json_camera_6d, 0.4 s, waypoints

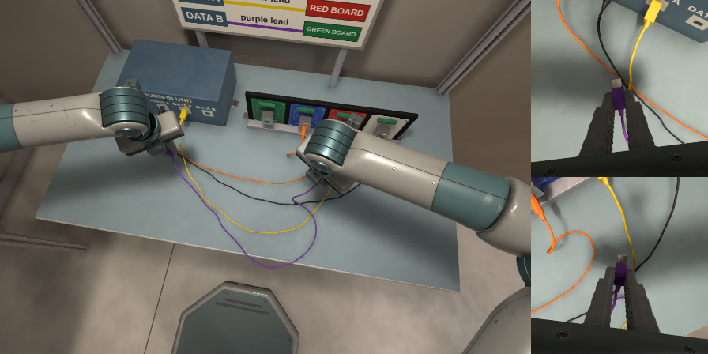R 145 4 687, 15 20 97, 69 67 -25, 15. L -257 -72 723, -6 15 99, 92 -38 12, 15. Base. Camera 769, -2 -33 -94
{"right": {"position": [0.145, 0.004, 0.687], "rotation": [0.704, -0.709, 0.040, 0.694, 0.674, -0.251], "gripper": 0.015}, "left": {"position": [-0.257, -0.072, 0.723], "rotation": [-0.394, -0.912, 0.115, 0.917, -0.381, 0.118], "gripper": 0.015}, "base": [0.000, 0.000, 0.000]}

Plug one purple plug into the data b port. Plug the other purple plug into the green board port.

{"right": {"position": [0.002, -0.101, 0.736], "rotation": [0.321, -0.939, 0.126, 0.944, 0.307, -0.118], "gripper": 0.000}, "left": {"position": [-0.193, -0.136, 0.759], "rotation": [0.040, -0.991, 0.129, 0.999, 0.036, -0.036], "gripper": 0.000}, "base": [0.000, 0.000, 0.000]}
